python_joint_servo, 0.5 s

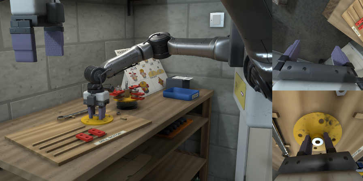R joints 93 31 -112 78 -83 71 -35, 617 -205 33, 0 0 -100, -99 17 0, 36. L joints -32 137 37 91 129 -85 27, 515 347 352, 0 0 -100, 0 -100 0, 94. Torso joints 425. Base. Camera 214 846 404, 21 -95 -23, -98 -21 -1
right.servo_j([1.626, 0.538, -1.956, 1.353, -1.441, 1.232, -0.619])
right.gripper.move(0.036)
left.servo_j([-0.559, 2.400, 0.645, 1.587, 2.247, -1.481, 0.473])
left.gripper.move(0.094)
torso.move(0.425)
base.move(0.000, 0.000, 0.000)

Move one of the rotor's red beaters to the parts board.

right.servo_j([1.633, 0.541, -1.954, 1.356, -1.438, 1.240, -0.621])
right.gripper.move(0.049)
left.servo_j([-0.560, 2.400, 0.646, 1.586, 2.248, -1.482, 0.473])
